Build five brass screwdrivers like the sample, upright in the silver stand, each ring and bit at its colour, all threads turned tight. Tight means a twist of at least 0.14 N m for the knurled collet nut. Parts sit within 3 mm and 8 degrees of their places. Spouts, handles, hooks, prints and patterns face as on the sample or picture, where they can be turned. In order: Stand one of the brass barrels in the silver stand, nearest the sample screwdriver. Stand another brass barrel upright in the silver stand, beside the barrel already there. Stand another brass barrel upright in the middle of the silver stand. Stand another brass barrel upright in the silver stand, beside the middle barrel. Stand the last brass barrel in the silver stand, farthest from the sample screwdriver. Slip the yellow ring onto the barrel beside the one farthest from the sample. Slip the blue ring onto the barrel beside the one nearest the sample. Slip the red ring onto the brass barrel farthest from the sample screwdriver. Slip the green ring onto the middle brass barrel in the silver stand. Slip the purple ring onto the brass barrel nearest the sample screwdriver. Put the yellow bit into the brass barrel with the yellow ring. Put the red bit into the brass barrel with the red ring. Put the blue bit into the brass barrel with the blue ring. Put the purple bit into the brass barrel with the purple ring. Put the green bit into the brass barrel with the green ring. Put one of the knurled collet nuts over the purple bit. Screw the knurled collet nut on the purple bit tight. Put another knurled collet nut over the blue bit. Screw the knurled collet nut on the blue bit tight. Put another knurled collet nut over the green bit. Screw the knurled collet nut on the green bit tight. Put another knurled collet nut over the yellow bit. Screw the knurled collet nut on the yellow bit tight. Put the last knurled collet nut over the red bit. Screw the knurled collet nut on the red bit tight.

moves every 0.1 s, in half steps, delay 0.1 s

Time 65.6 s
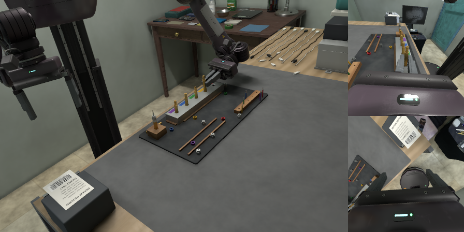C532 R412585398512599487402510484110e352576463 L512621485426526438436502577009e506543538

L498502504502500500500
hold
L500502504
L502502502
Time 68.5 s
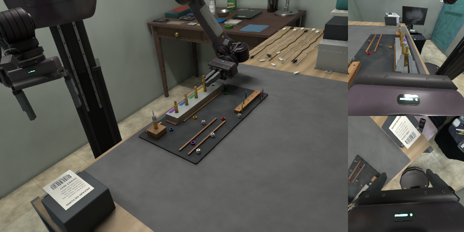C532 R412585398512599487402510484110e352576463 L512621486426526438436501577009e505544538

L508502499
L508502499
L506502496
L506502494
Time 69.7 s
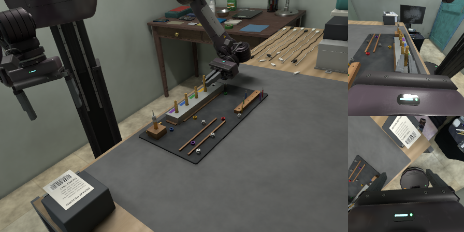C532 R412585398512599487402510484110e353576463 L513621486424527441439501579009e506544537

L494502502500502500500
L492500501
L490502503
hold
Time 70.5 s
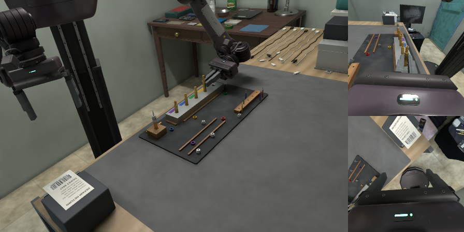C532 R412585398512599487402510484110e352576463 L512621486424527441439502579009e506543537

hold
L485504511
L485504513
L485504515
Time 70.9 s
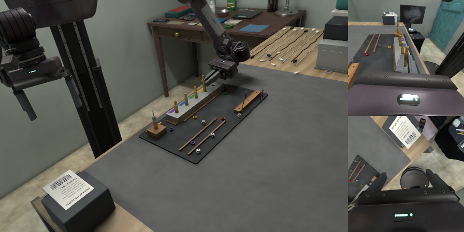C532 R412585398512599487402510484110e352576463 L512621486424527440439503579009e506543537

L498498502500500500500
hold
hold
hold
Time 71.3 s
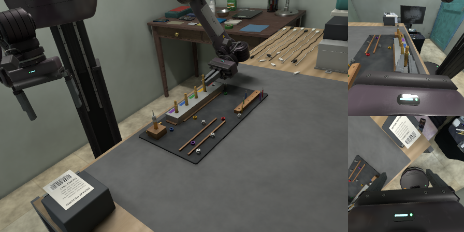C532 R412585398512599487402510484110e352576463 L512621486425526440439503579009e506543538

hold
L498494500
L498488500
L502486496502498500500
L502488494502496502500
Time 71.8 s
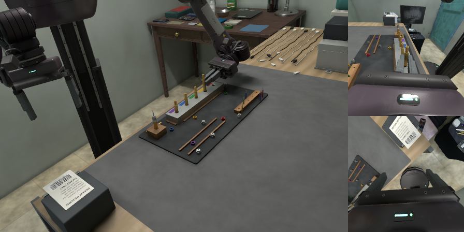C532 R412585398512599487402510484110e352576463 L512620486424527440439503579009e506542538

L502492496
hold
hold
hold
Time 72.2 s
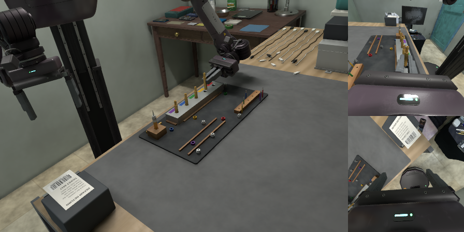C532 R412585398512599487402510484110e352576463 L513618485425526439437502578009e507541538

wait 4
L496500502
L496504502
L496506502
L496508502
L496508502
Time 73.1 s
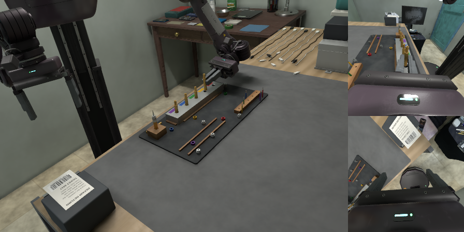C532 R412585398512599487402510484110e352576463 L513620485425526439437502578009e506543538

L496508500
L498510500
L500512500
L500516500
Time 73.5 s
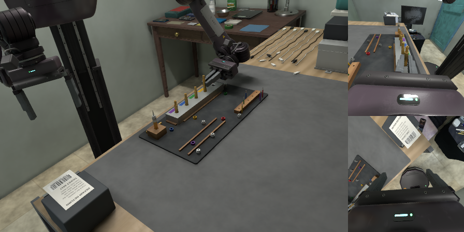C532 R412585399512598487402510484110e352576463 L512621486425526440438502578009e505544537

L500500498
hold
L500498500
hold
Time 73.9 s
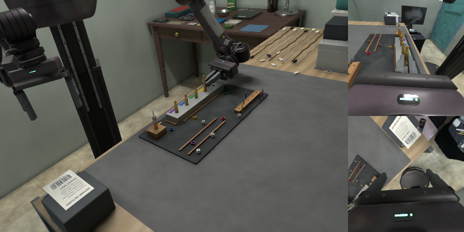C532 R412585398511599487402509484110e353576463 L513621485425526440438501578009e505544537

hold
hold
hold
L500500500
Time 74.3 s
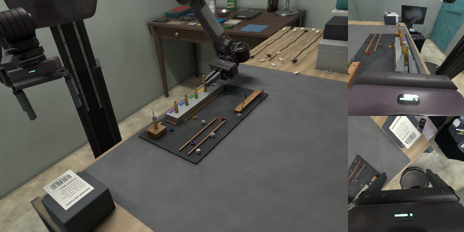C532 R412585398512599487402510484110e352576463 L513621485425526439437502578009e505544537

hold
hold
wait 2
L500502500
hold
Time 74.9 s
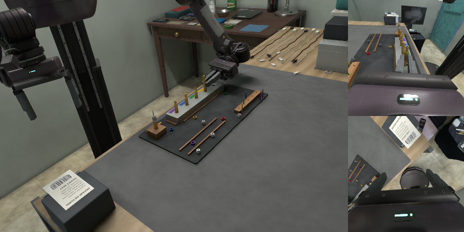C532 R412585398512599487402510484110e352576463 L513621486425526439438502578009e505544537

L498502500
hold
L498504502
hold
L498502502
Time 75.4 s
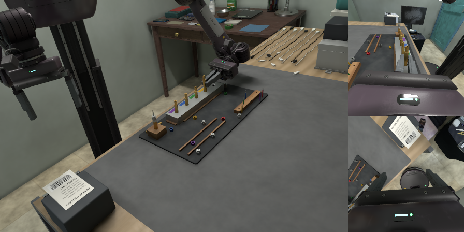C532 R412585398512599487402510484110e352576463 L512621486425526439438502578009e505544537

hold
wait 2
L500502500
L498502498
hold
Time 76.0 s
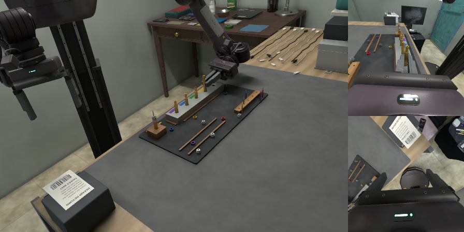C532 R412585398512599487402510484110e352576463 L512621486425526439438502578009e505544537

L496502500
hold
L496502502
hold
L498502502
L498502504
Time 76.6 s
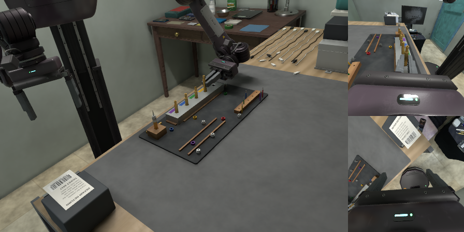C532 R412585398512599487402510484110e352576463 L512621486425526439437502578009e505544537

L500502504
L502502502
hold
L502504500
